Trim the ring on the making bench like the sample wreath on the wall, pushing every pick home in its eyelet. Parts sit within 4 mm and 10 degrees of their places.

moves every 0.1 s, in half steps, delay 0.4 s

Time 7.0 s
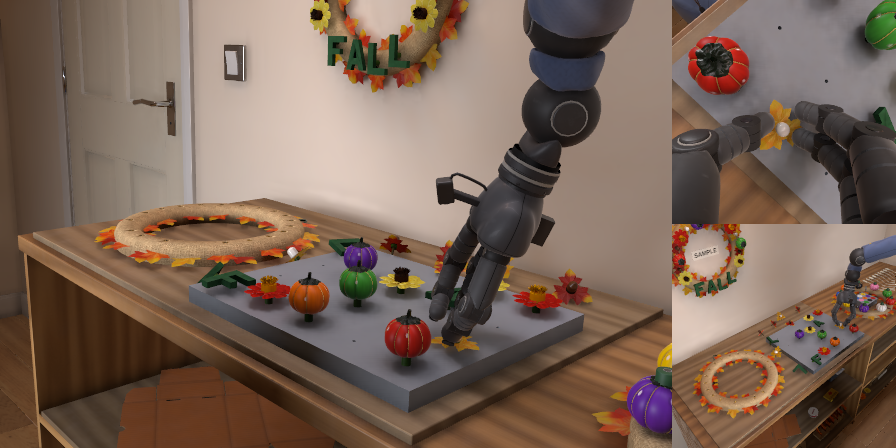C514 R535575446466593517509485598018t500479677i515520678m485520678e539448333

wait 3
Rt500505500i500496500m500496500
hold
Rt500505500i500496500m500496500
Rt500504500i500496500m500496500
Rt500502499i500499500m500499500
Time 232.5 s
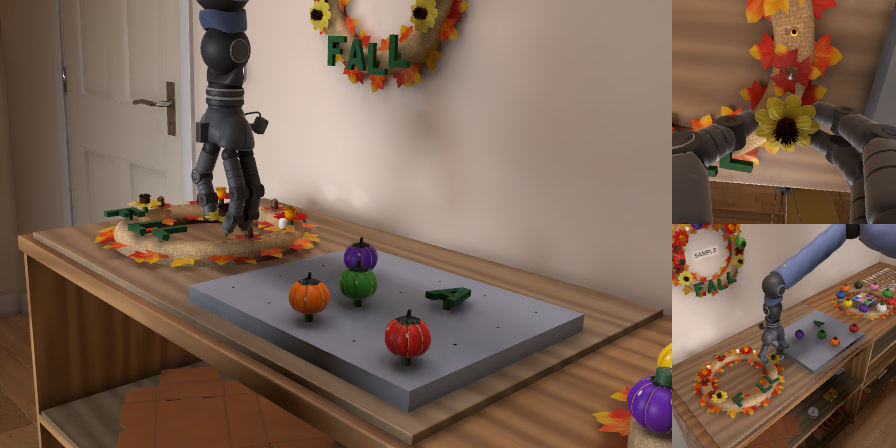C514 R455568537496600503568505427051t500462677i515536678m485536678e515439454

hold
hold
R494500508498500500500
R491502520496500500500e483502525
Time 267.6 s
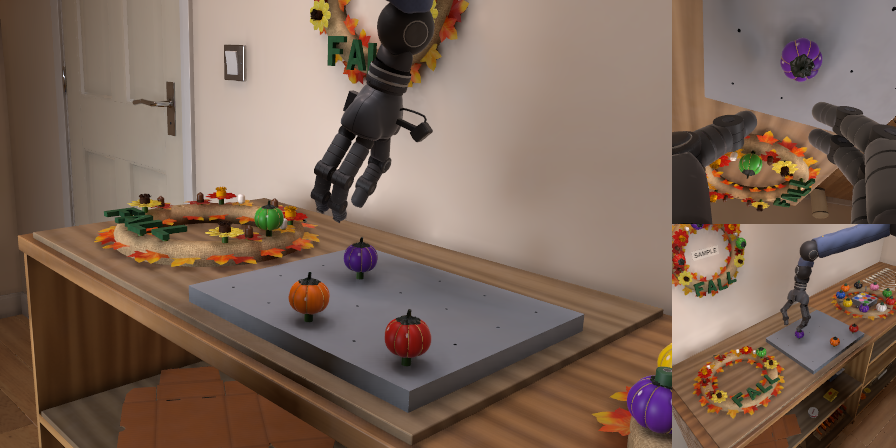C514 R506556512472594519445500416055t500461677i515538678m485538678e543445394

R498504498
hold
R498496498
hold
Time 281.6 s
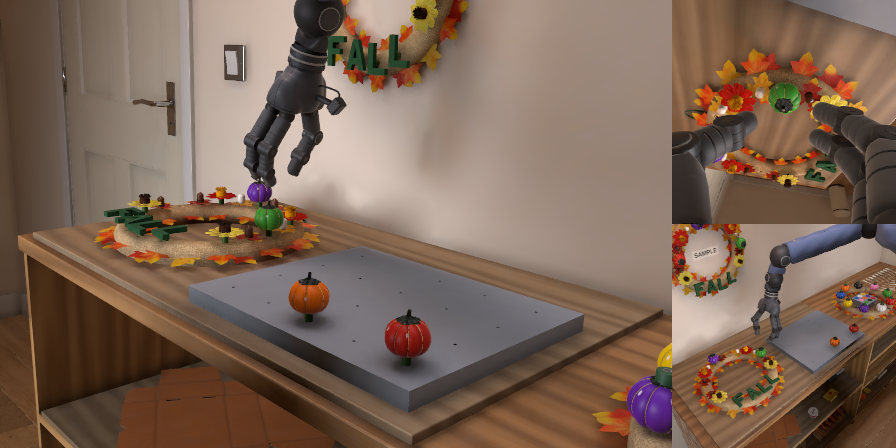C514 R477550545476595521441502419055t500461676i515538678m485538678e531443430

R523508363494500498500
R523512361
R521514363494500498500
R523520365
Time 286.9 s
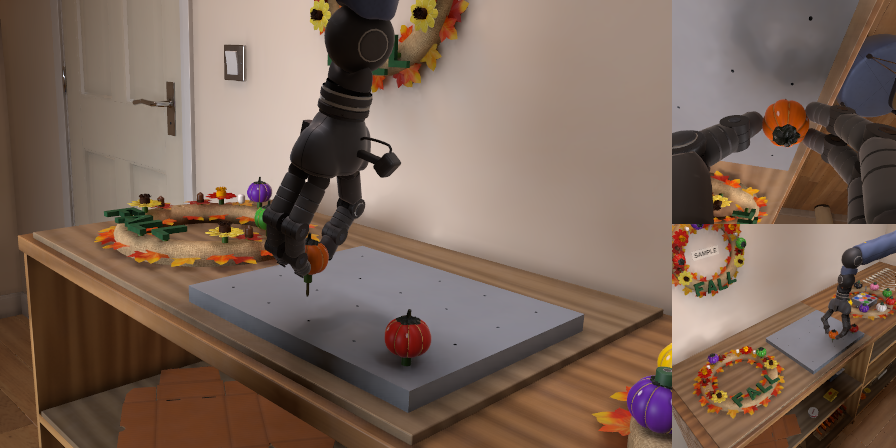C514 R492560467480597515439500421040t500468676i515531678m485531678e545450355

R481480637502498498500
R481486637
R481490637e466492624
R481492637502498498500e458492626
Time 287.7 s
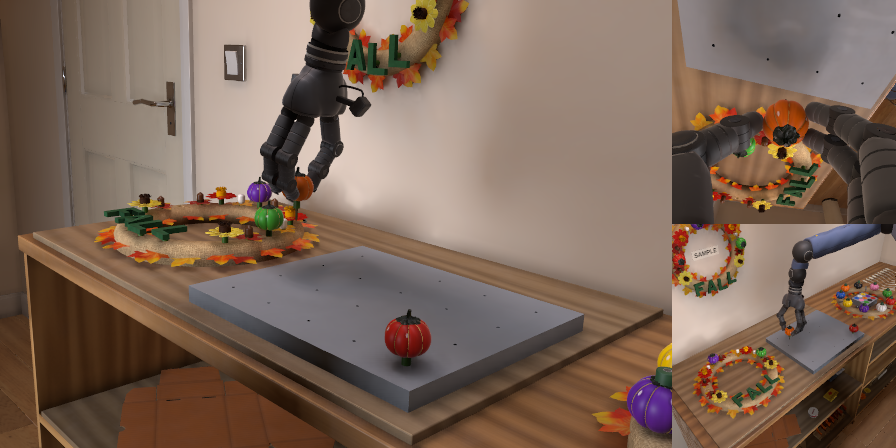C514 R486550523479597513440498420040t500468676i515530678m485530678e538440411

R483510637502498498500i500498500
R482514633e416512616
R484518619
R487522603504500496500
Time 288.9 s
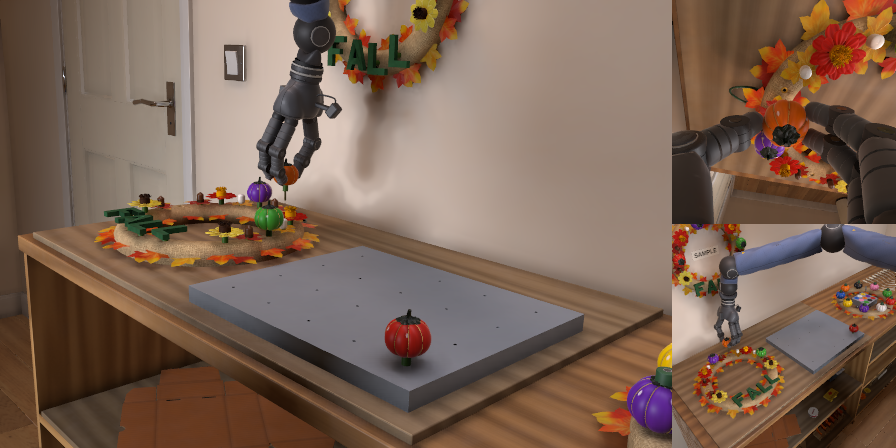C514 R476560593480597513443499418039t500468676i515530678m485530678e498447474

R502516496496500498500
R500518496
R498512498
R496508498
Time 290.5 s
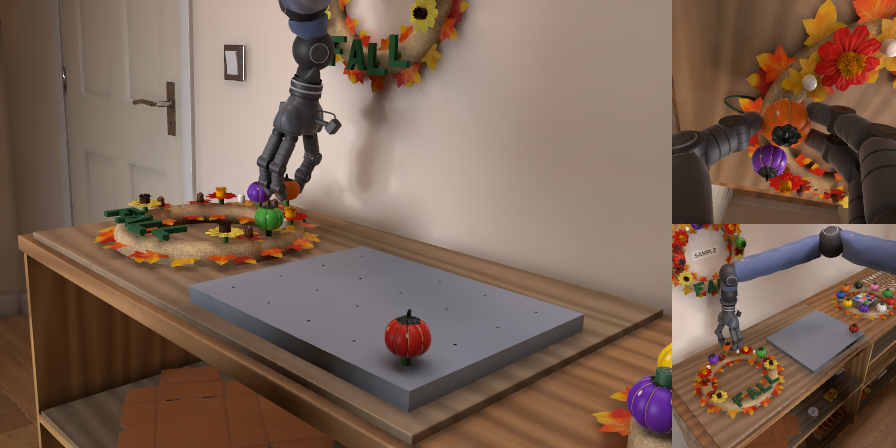C514 R477568593481597512443499418042t500466676i515531678m485531678e496451476

R498496498
hold
R498496498
hold
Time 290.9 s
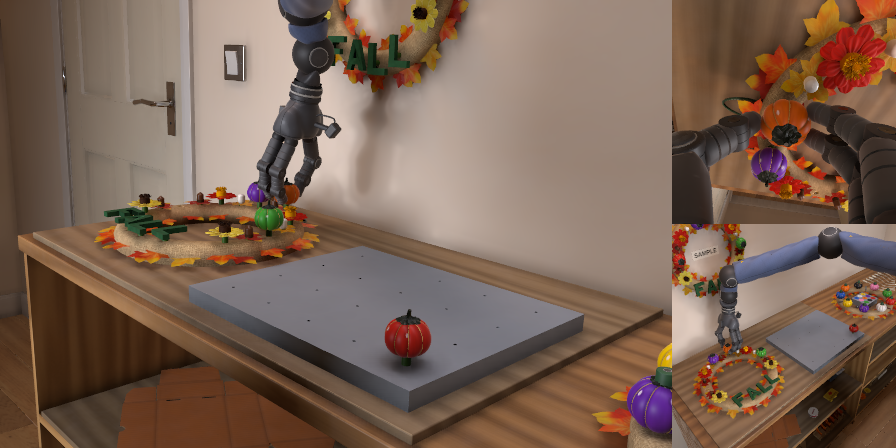C514 R477569593481597512443499418042t500466676i515531678m485531678e496452476

hold
Rt500503500i500498500m500497500
Rt500501500i500499500m500499500
Rt500499500i500502500m500501500
Rt500497500i500503500m500503500
Rt500496500i500504500m500504500
hold
Rt500499500i500503500m500503500
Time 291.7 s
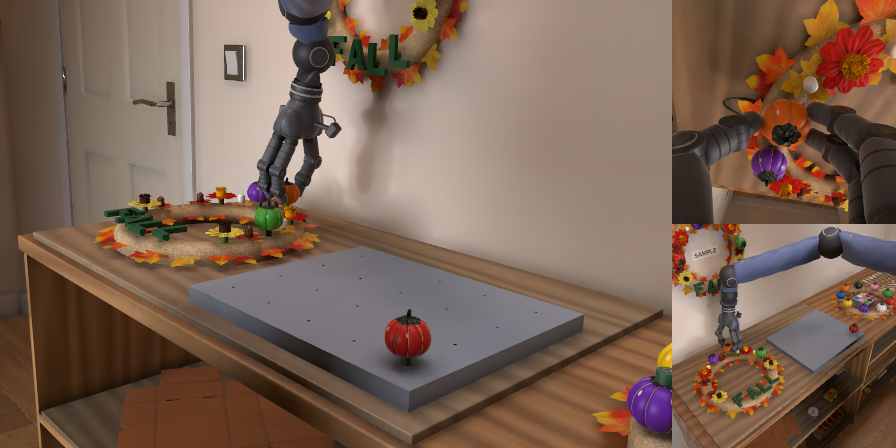C514 R477569593481597512443499418043t500466677i515532679m485532678e497452476

hold
R496488498
R496472498
R498462498
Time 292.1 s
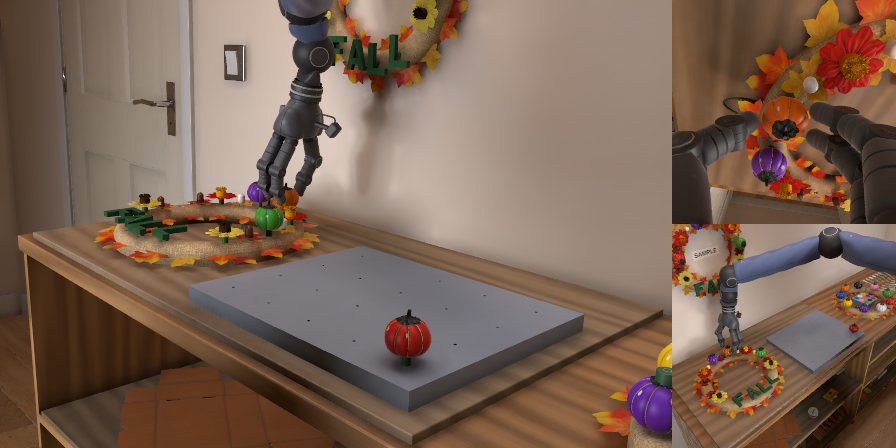C514 R477569593481597512443499418051t500462677i515535679m485535678e496452476

R498462498t500499500
R498474496
R498486498
hold
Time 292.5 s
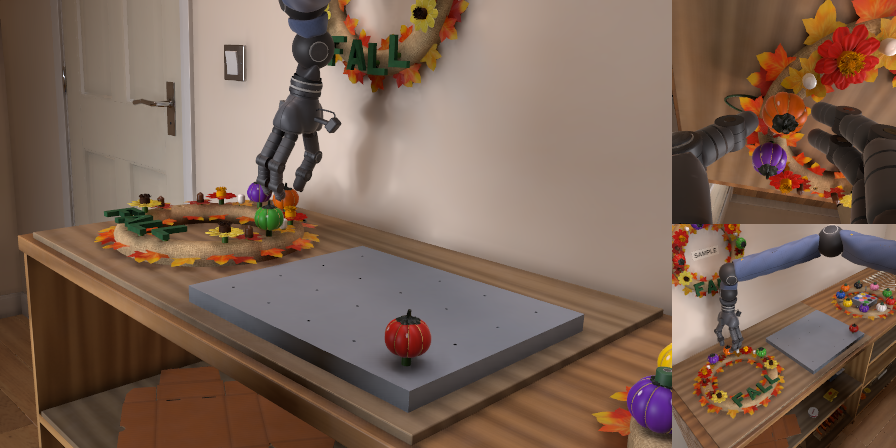C514 R477565593481597512443499418052t500462677i515537679m485537678e497451476

hold
R496498498
hold
hold
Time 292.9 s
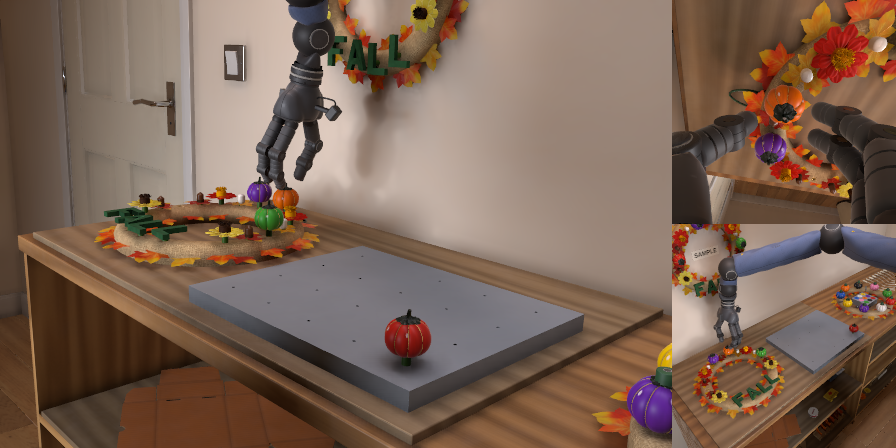C514 R477561593481597512443499418053t500461677i515537679m485537678e497447475

R496498498
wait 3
R502496496t500508500i500491500m500491500
R508498494t500512500i500487500m500488500
R510498494t500512500i500487500m500488500
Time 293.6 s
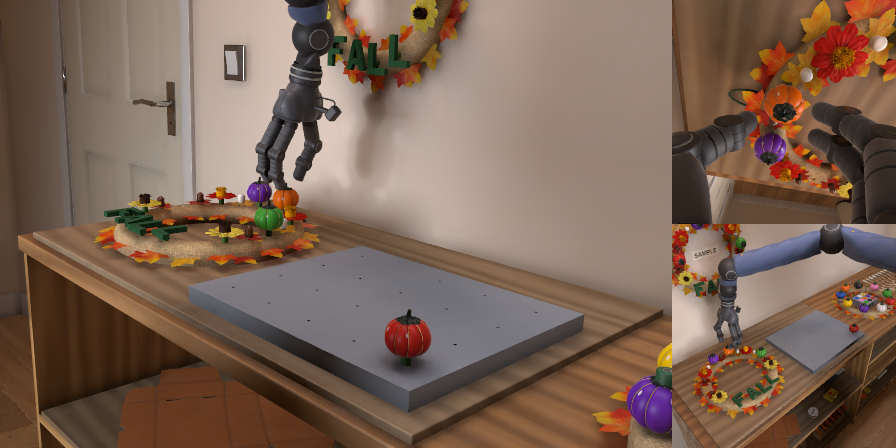C514 R476561593481597512443499418053t500461677i515537679m485537678e497448475

R508502496t500512500i500487500m500488500
R504510498t500503499i500497499m500497499
R498516498t500511497i500491497m500491498
R496516498t500505500i500496500m500495500
R496514500t500508498i500492498m500493498
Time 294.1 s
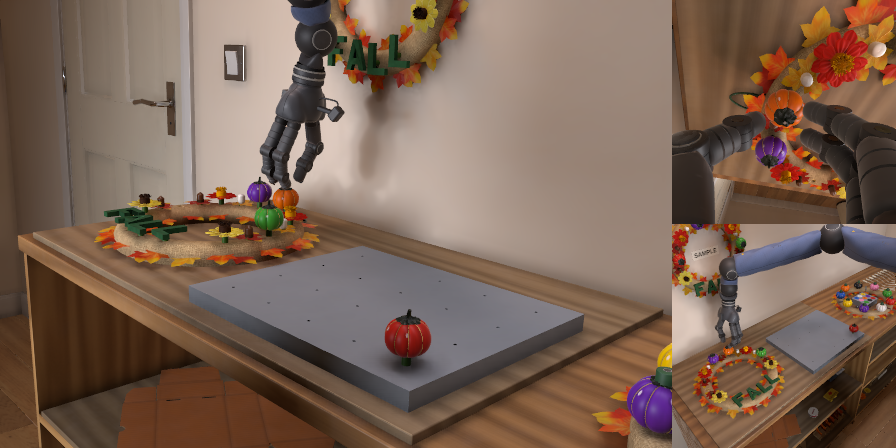C514 R478561592481597512443499418033t500471677i515526679m485527678e498448474

R496510500t500499502i500500501m500500501
R496510500t500505499i500496499m500495499
Rt500501500i500499500m500498500
hold
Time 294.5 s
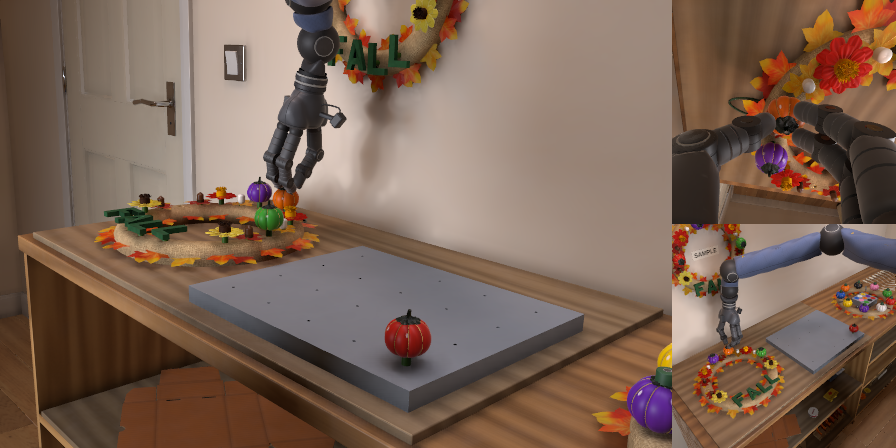C514 R479564592481597512443499418014t500482675i515518677m485518677e498450475

Rt500496501i500502501m500500501
Ri500503502m500500502
R498510502t500500501i500501501m500502502
R498512500t500504499i500498500m500499500
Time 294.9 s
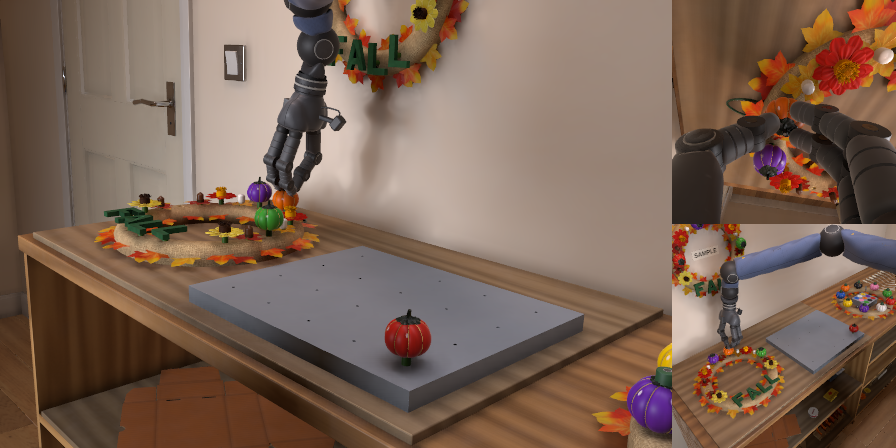C514 R479565592480597512443498418008t500485675i515515677m485517677e497450475

R496516500
Rt500498501i500501501m500499502
Rm500500502
Rt500496501i500502501
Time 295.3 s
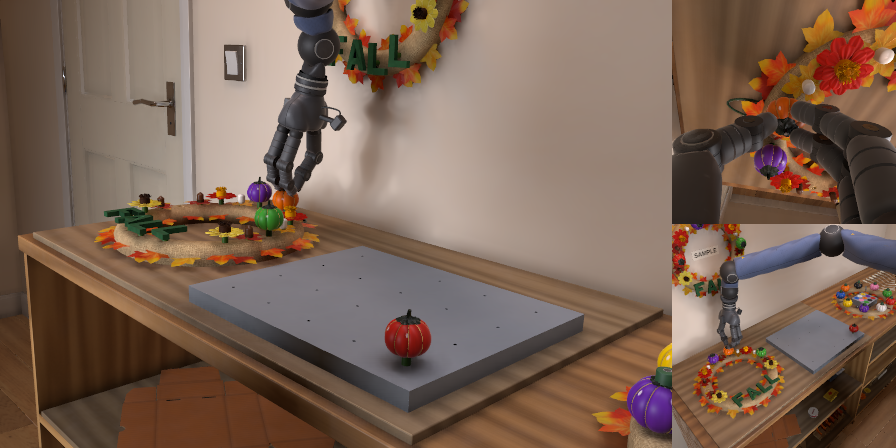C514 R479565592480597512443498418013t500482676i515516677m485518677e497450475

Rt500498500i500502501m500500502
Rt500495500i500508502m500505503
R498506500t500487500i500518502m500515503
R498494498t500480500i500526500m500524502
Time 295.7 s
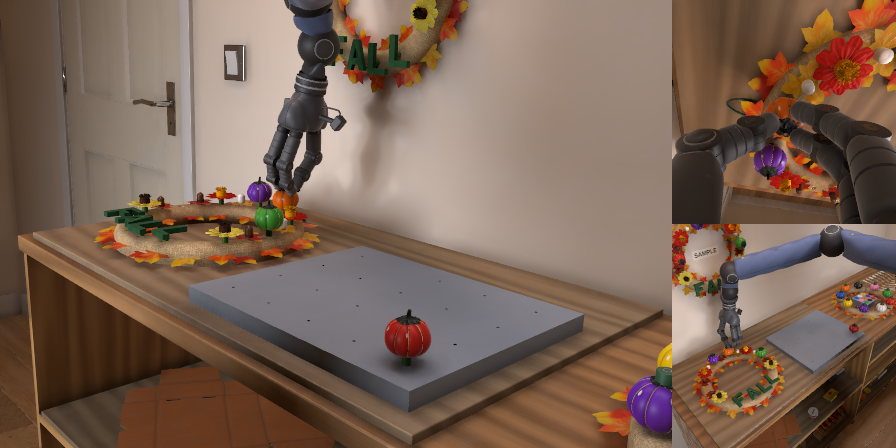C514 R479565592480597512443498418011t500483676i515516677m485517677e497451476

R498480498i500517500m500529502
R498464494i500507499m500517500
R501454476500508498500m500503499
R504458454498514498500m500495499
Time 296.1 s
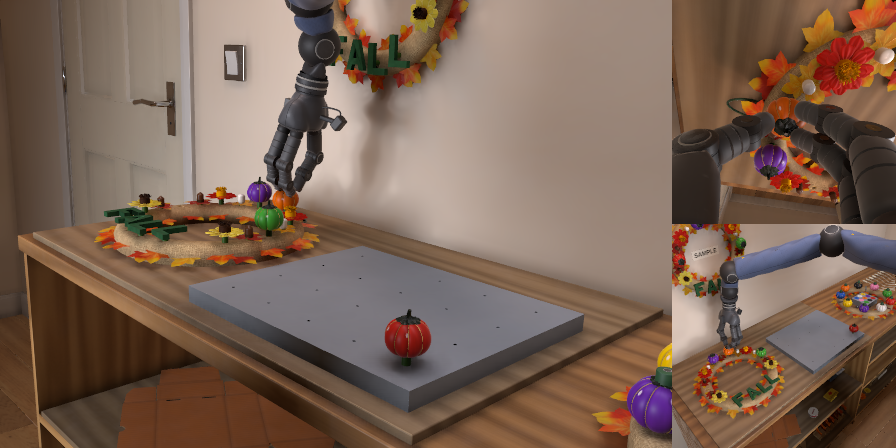C514 R479565592480597512443498418021t500477677i515523679m485519677e497451476

R514462423496524498500e553474443
R523470397494534496500e570478420
R528476376492542496500
R530480366492548496500
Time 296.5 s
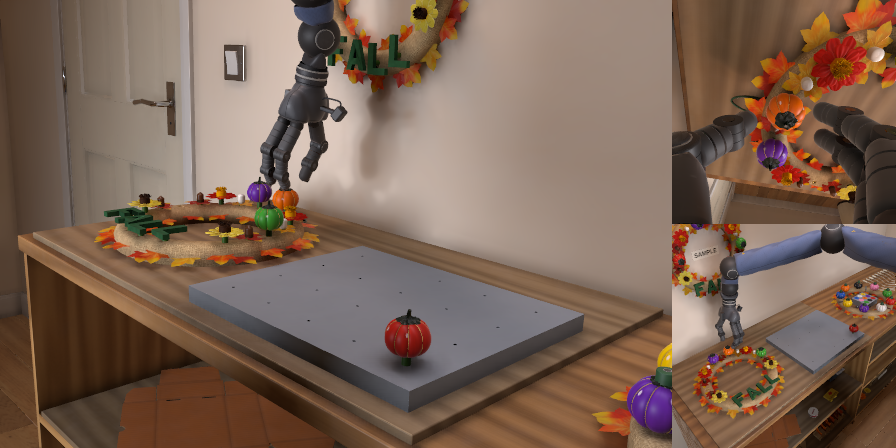C514 R479560591482598512441499419058t500461677i515538678m485544679e500447472

R529486360492554496500
R529488362492556494500e555480405
R529492364494558494500e546466408
R527492363496562494500e543474404
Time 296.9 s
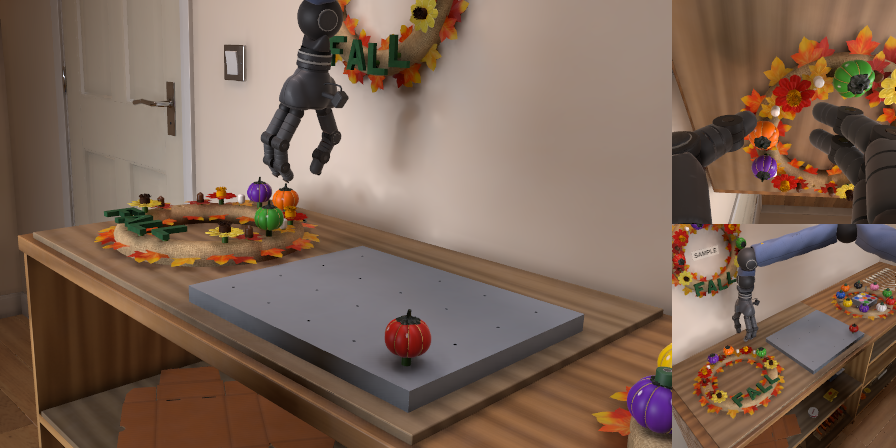C514 R484553570487598513424499435055t500460677i515538678m485539678e515442455

R529496358496564494500e537472404
R531498360498566494500e531476406
R531498362500566494500e531492402
R529502362502566492500e531510400
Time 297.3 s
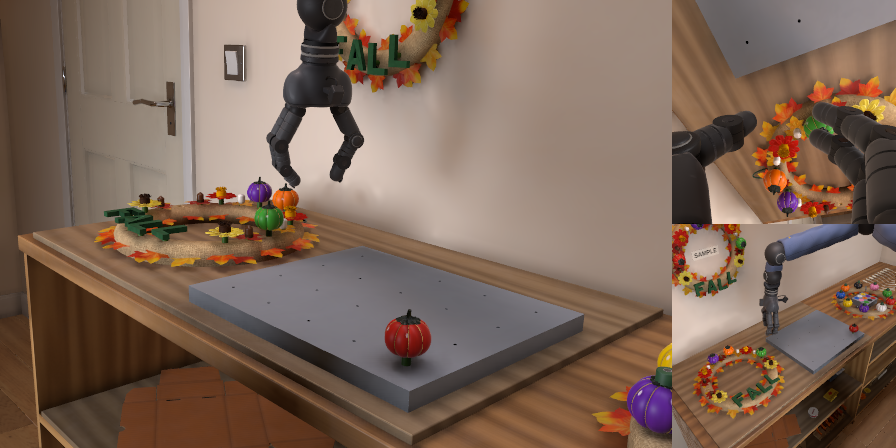C514 R492550541497599512404501471055t500460677i515538678m485539678e529437432

R529504360504566492500e529514394
R529504362506564492500e525518393
R531504362506562492500e521522391
R531510360508562492500e516522385
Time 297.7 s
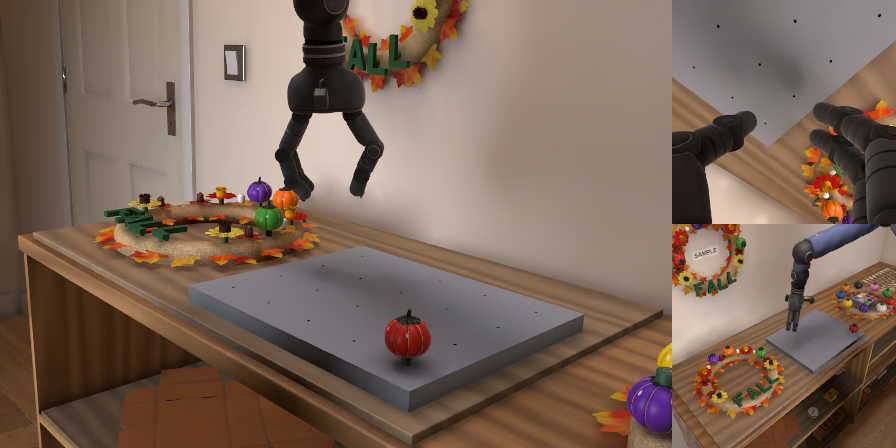C514 R499550512507599511402505519055t500460677i515538678m485539678e537433409

R531514360510560492500e512530379
R529514362510556492500e508534373
R529520364510552494500e500538372
R528524372510546494500e494542372
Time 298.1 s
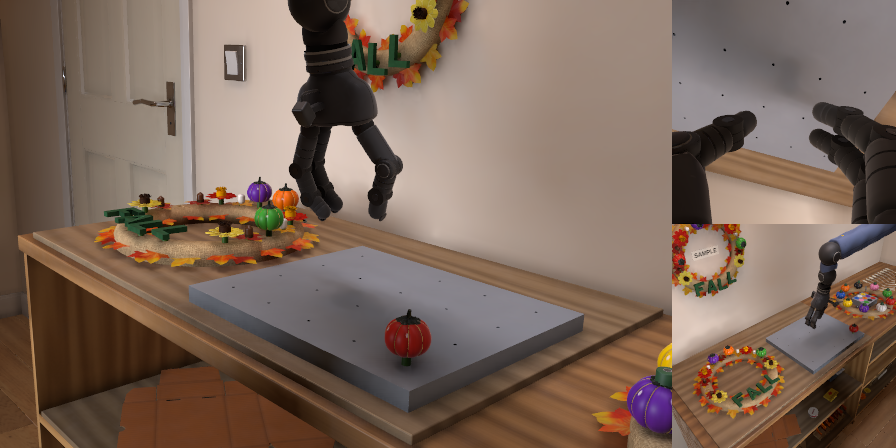C514 R506551482518598510422508562055t500460677i515538678m485539678e543436385

R524530385508538494500e490544378
R518532409506528494500
R513534437504520496500
R506532466502514498500
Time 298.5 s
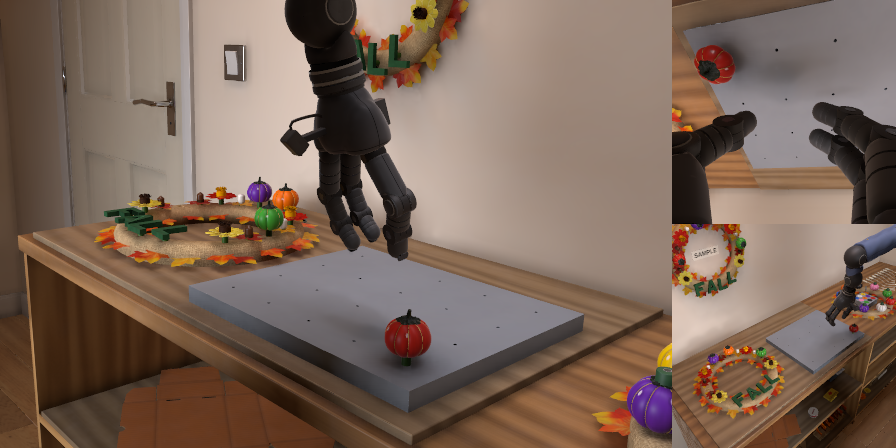C514 R514555453527596509454505589055t500460677i515538678m485539678e544442358

R501518486
R498504496500502498500
hold
hold
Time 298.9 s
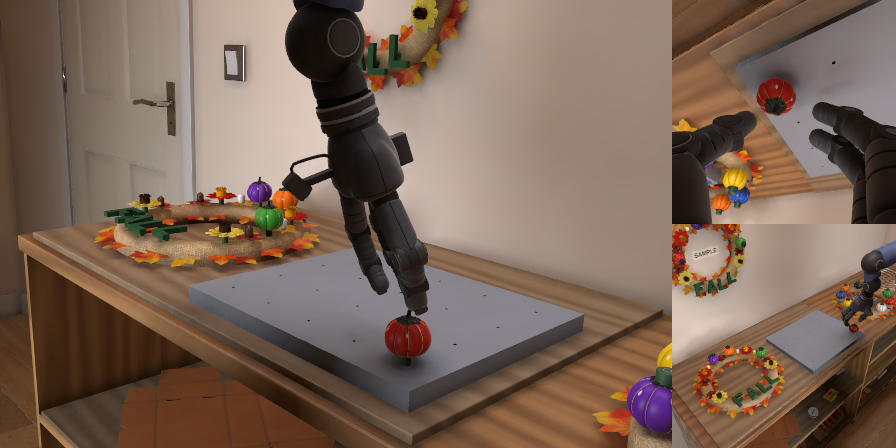C514 R518562433532594508476500597055t500460677i515538678m485539678e542451338

hold
hold
R498496502
hold
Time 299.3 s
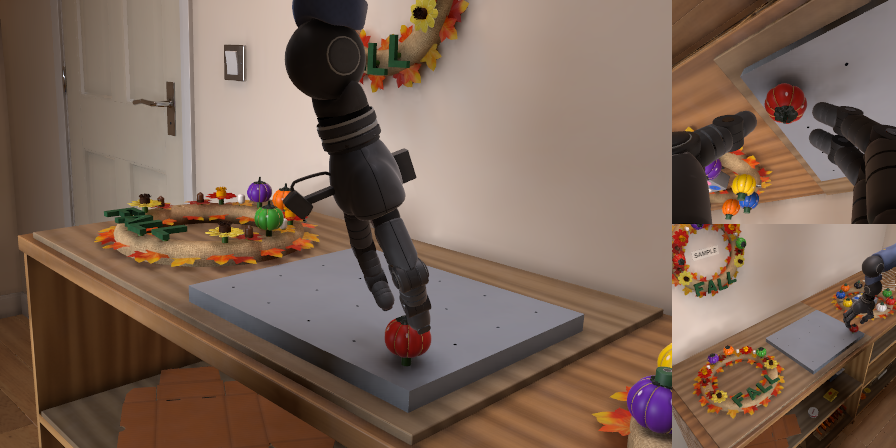C514 R519564431534594507479500598055t500460677i515538678m485539678e542452337

R498496502
hold
hold
hold
R498512498
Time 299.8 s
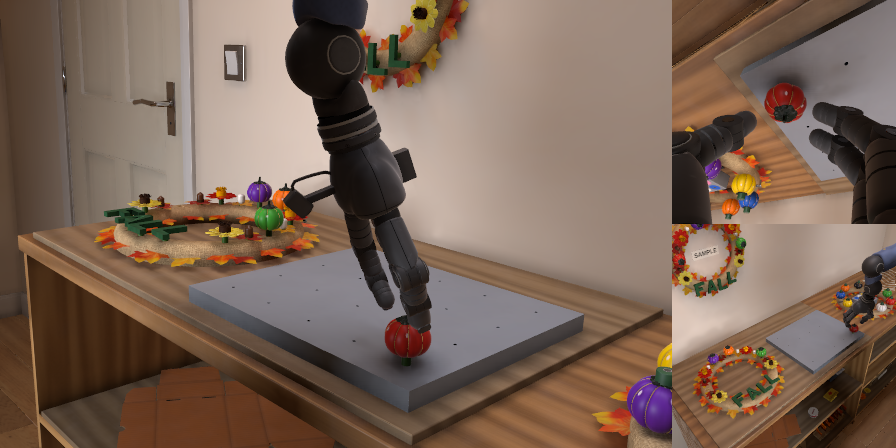C514 R519564431534594507479500598055t500460677i515538678m485539678e542452338

R500526498
R500530498502500498500
R498528498
R496522498
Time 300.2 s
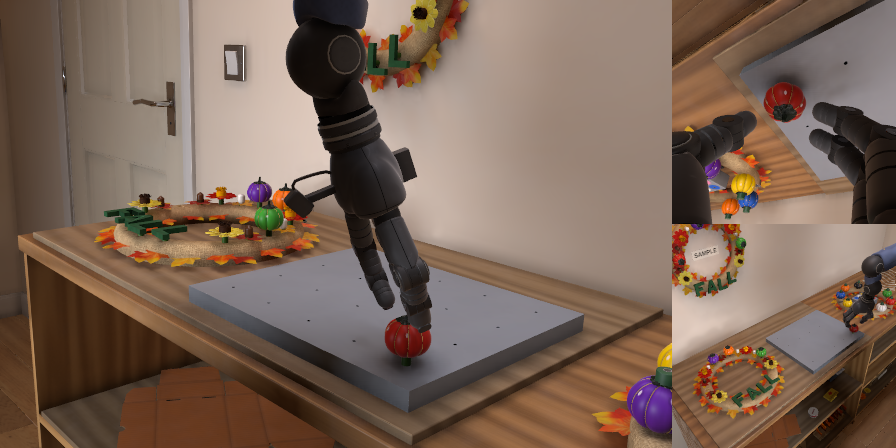C514 R519564431534594507479500598055t500460677i515538678m485539678e542452338

R496514498
hold
R498498500
hold
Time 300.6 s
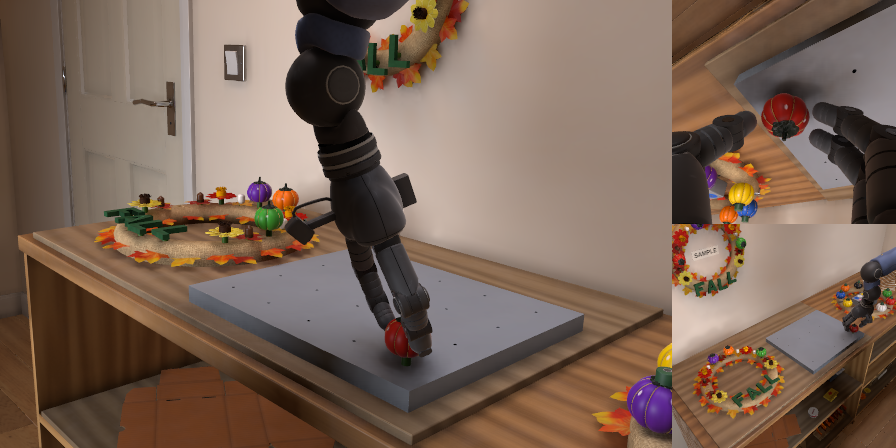C514 R520571431534594507479500598055t500460677i515538678m485539678e542454339

hold
Rt500504500i500496500m500496500
Rt500505500i500495500m500495500
Rt500505500i500495500m500495500
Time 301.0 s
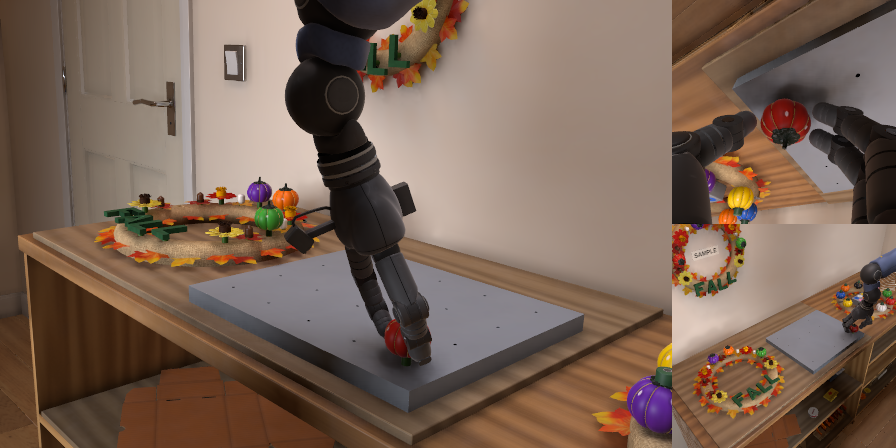C514 R520573431534594508479500598055t500460677i515538678m485539678e542455339

Rt500505500i500495500m500495500
Rt500505500i500495500m500495500
Rt500501500i500499500m500499500
Rt500503499i500498499m500498499
Rt500505498i500497499m500498499
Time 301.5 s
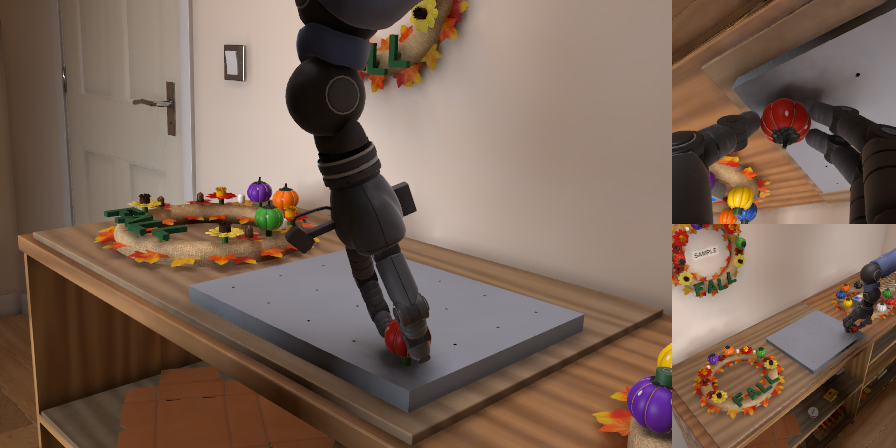C514 R520573431534594508479500598046t500465677i515534678m485534678e542455339

Rt500506498i500495499m500496499
Rt500505499
R496496500
R496486500
R496476500
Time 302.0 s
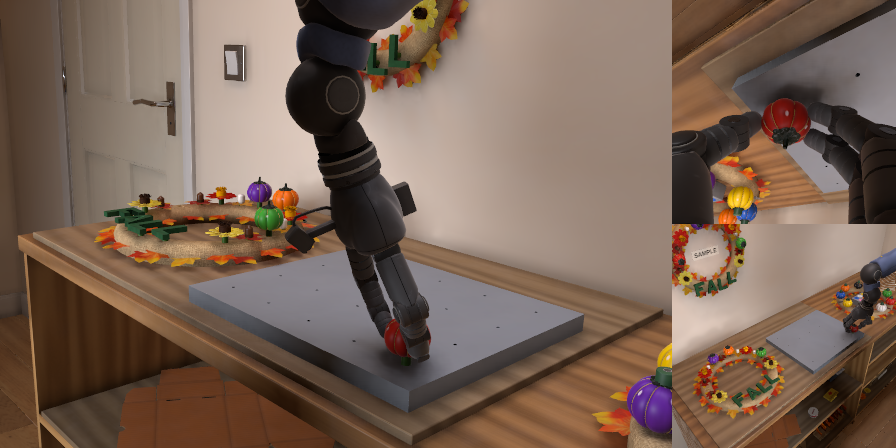C514 R520573431534594508479500598042t500467676i515532678m485532678e542455339

R496464498
R494458500e495488484
R489454515e500482508
R481454531e506476538
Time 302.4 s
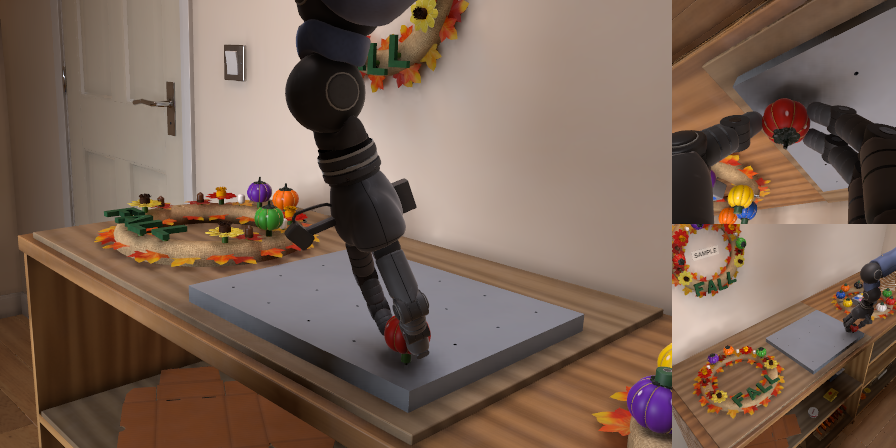C514 R520571431534594508479500598041t500468676i515532678m485531678e542454339

R465456560e514462581
R450458585e516446621
R443466599e509448648
R441474601e501456644
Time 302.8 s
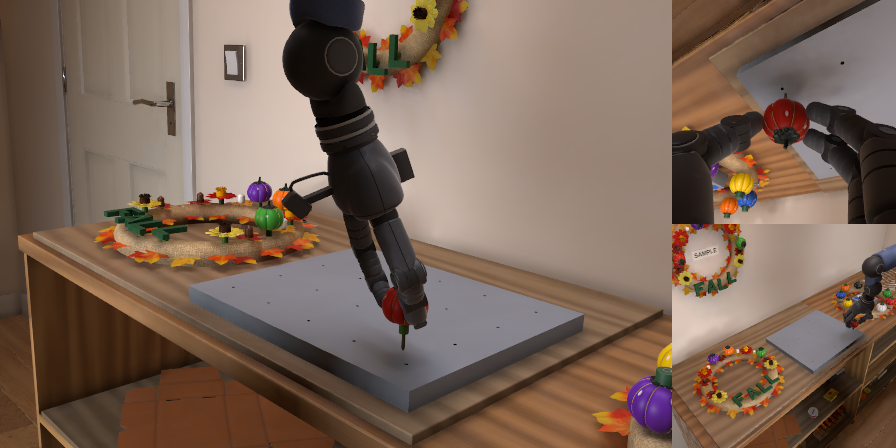C514 R519563433534594508479499598040t500468676i515531678m485531678e542452338

R439478601500498500500e491460639
R439478603e483466637
R437482607e475472637
R435484611e468478634
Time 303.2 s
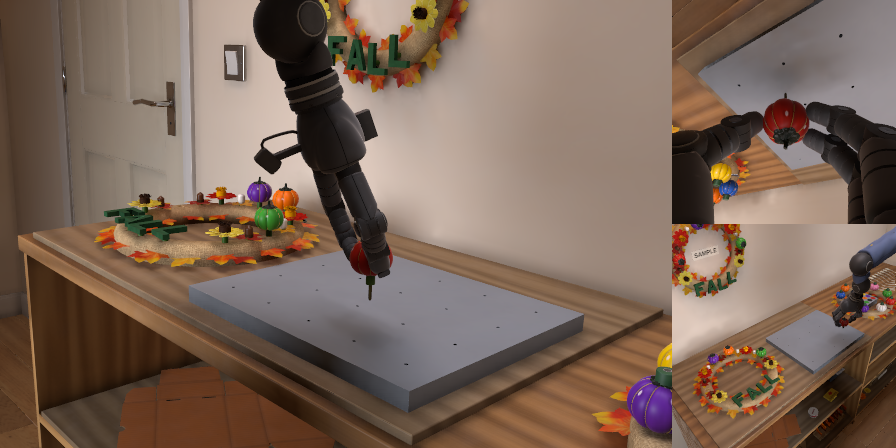C514 R509556451534594507479500598040t500468676i515531678m485531678e544441364

R432486615e462482630
R432488617502498502500e454488624
R432490615e452490615
R431490613e445494613
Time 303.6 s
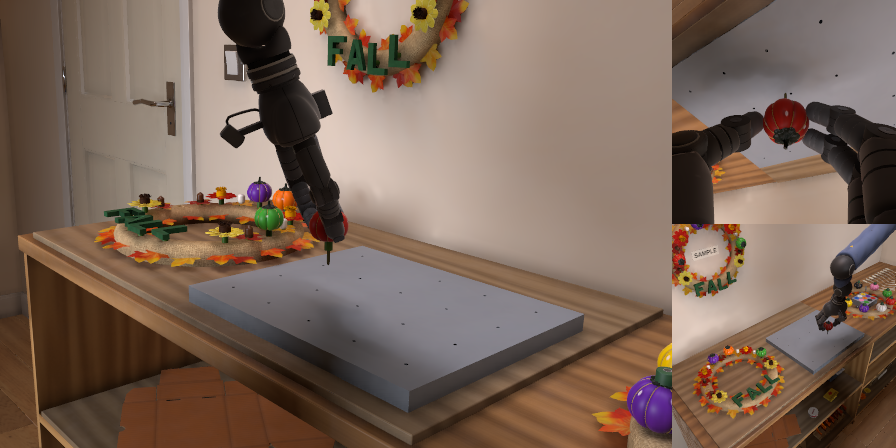C514 R496553473534594507478500598039t500469676i515531678m485530678e540432397

R432492615500498500500e441500611
R432492617t500504499i500496499m500497499e439506605
R433494613502498500500e435504597
R435496609m500497500e424478592
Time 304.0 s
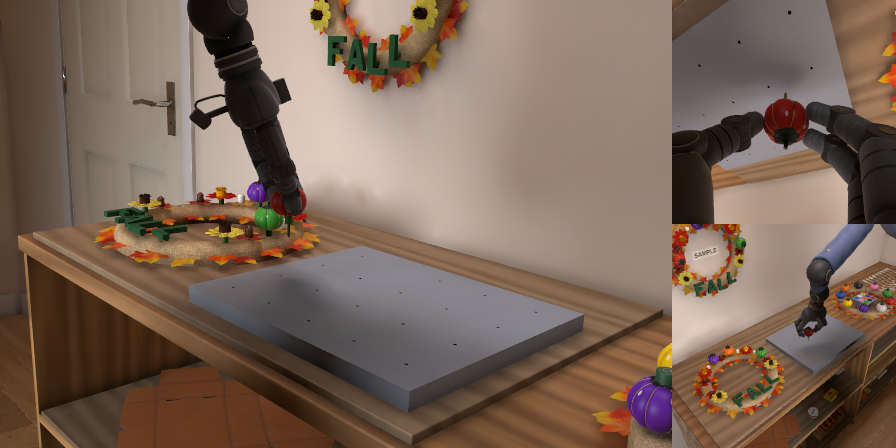C514 R482551499534594508478500597039t500469676i515531678m485530678e530428427

R437496607e418470588
R435496611502498500500e420490584
R434498615e422512582
R434500615502498500500e420520578
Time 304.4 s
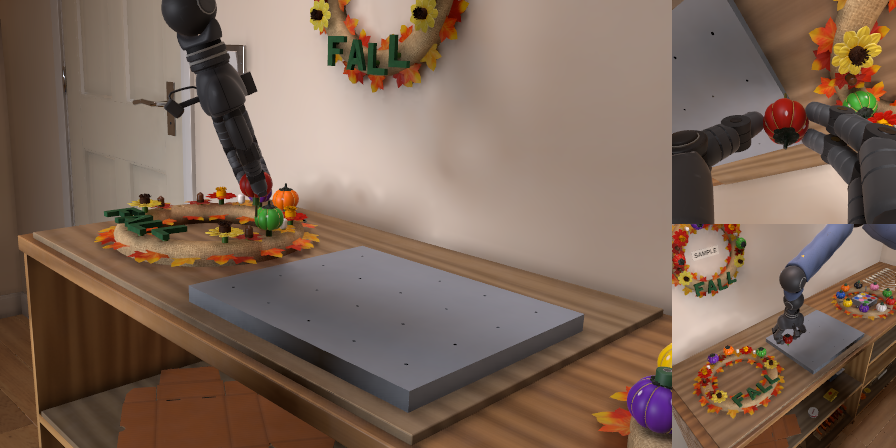C514 R467550524533594507477501597039t500469676i515530678m485530677e515427451

R434502615e416524576
R434504615e410526575
R434504615e405528571
R432508615e397534569
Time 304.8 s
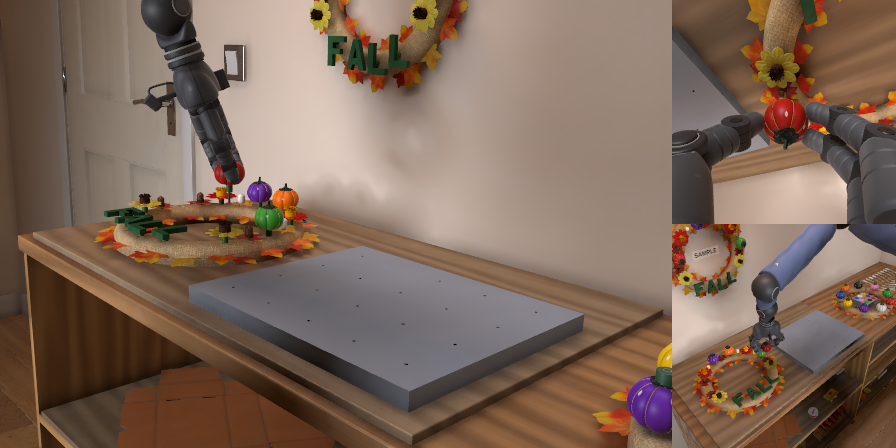C514 R454551548533594507476501597038t500469676i515530678m485530678e496424470

R435512613504496498500e393538565
R437514611e391542559
R441518603e383540556
R450522587e384528546
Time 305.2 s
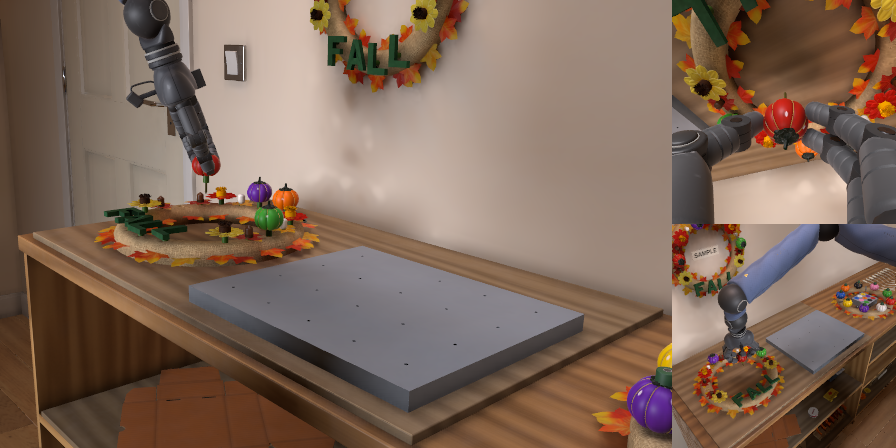C514 R439552573533594507476501597038t500469676i515530678m485530678e476428487

R461522568e402528535
R474524545e435536523
R487522523e465534514
R498512508
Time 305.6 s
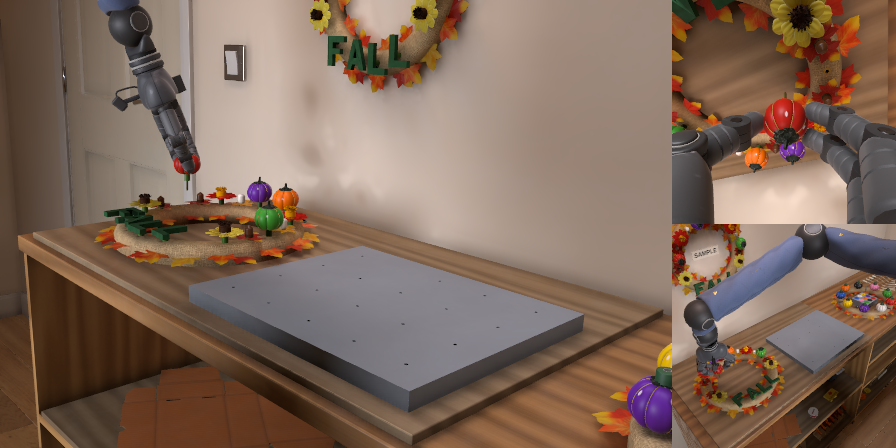C514 R426557596533594508475501597038t500469676i515530678m485530678e451436500

hold
hold
hold
hold
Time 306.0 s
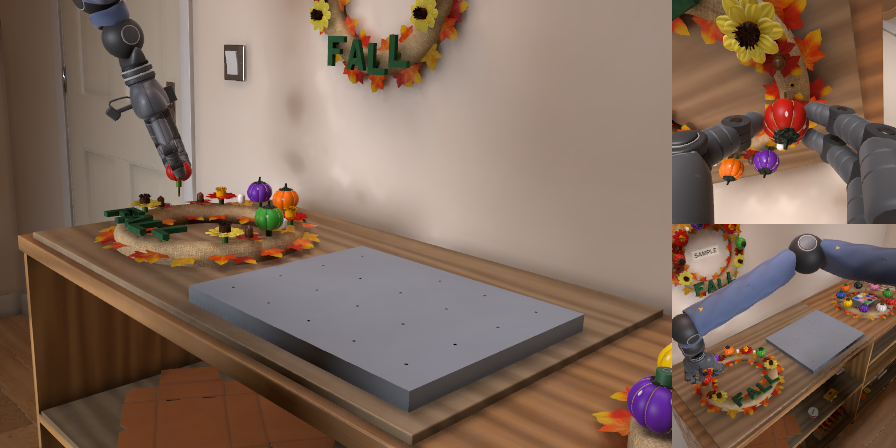C514 R421562605533594508475501597038t500469676i515530678m485530678e436441506

hold
R500498496
hold
R500498496
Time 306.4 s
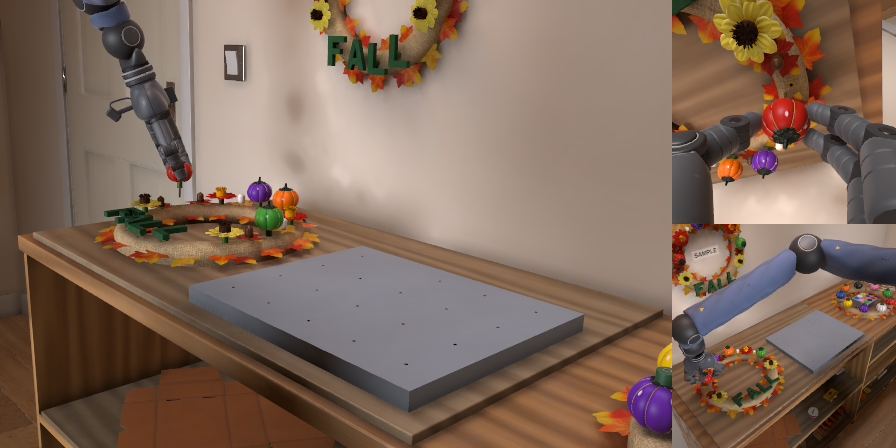C514 R421562605533594509474500597041t500467676i515531678m485530678e436441506

hold
hold
R492504500502500498500
R486508505504500496500
R486508505504500496500
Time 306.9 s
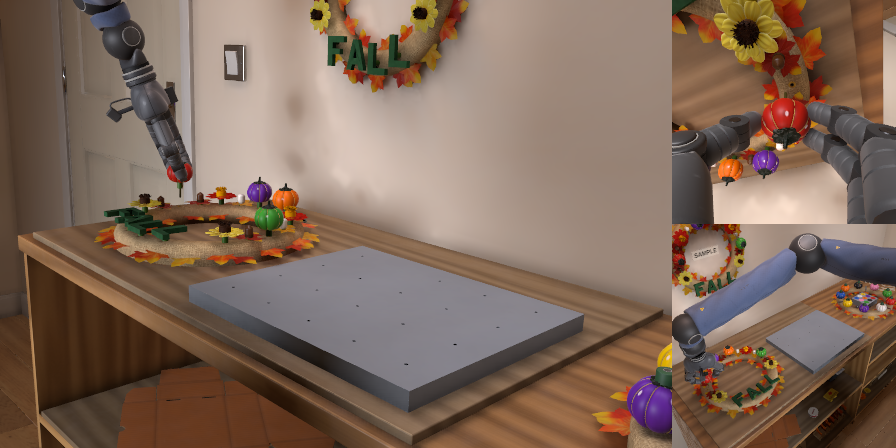C514 R422562605533594509474500597042t500467676i515532678m485531678e437441505

R490504502504500496500
R496504500
R500506498
R504506500
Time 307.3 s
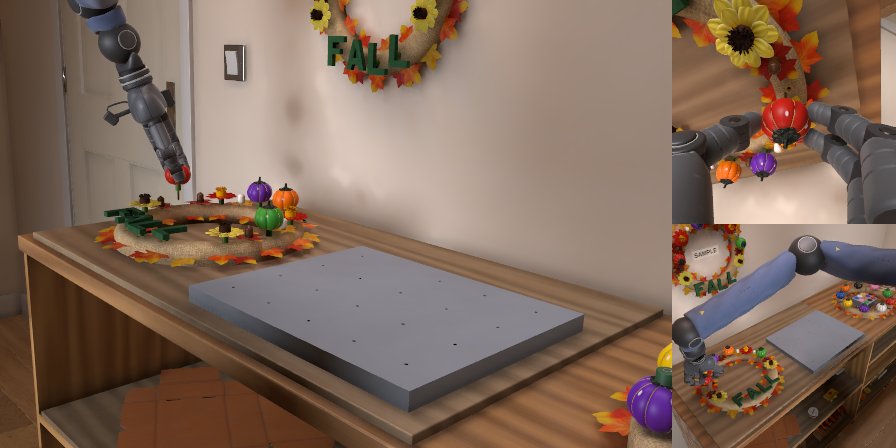C514 R420564606535593510474499597042t500467677i515532678m485531678e435442506

R506506500
R502508500
R500510498
hold
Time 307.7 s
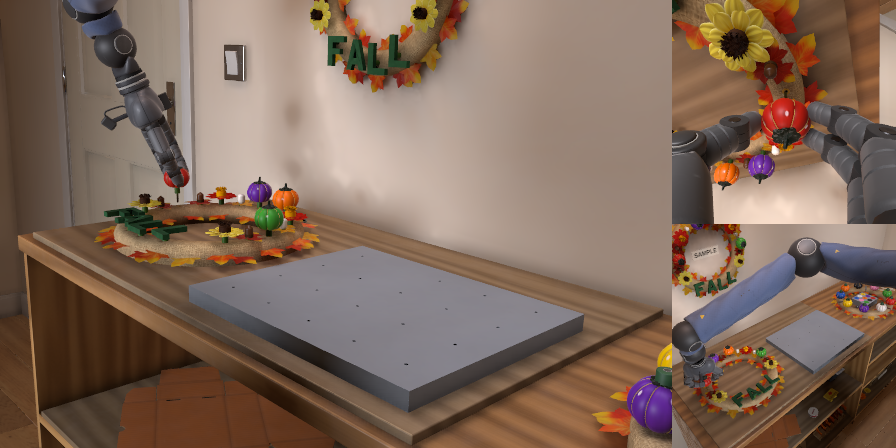C514 R420566606536593511474498597042t500467677i515532678m485531678e434443506

hold
hold
R498504498
R498512498
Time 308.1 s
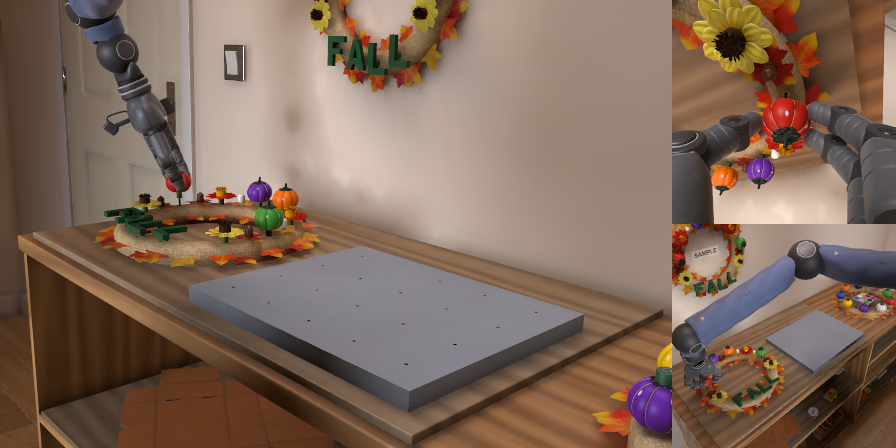C514 R421568606536593512474498597042t500467677i515532678m485531678e434445506

hold
R498502498
hold
hold
Rt500505499i500496499m500497499
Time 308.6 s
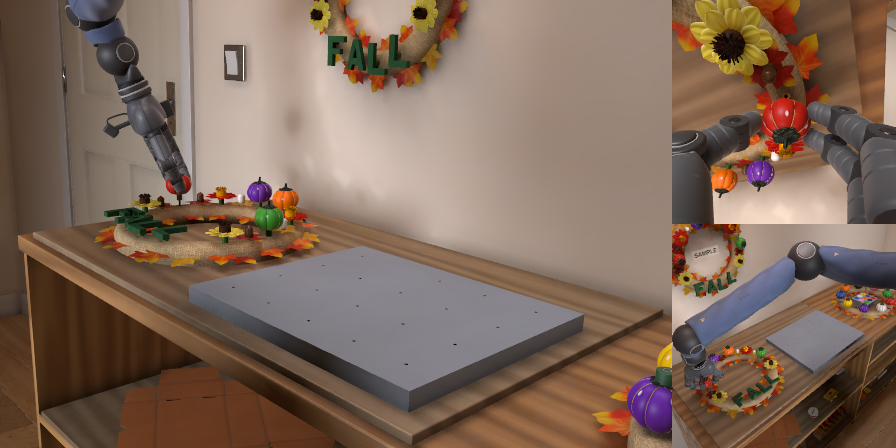C514 R421569606536593512474498597042t500467677i515532678m485531678e434446507

Rt500502500i500499500m500499500
Rt500499500i500501500m500501500
Rt500498500i500502500m500502500
Rt500497500i500503500m500504500
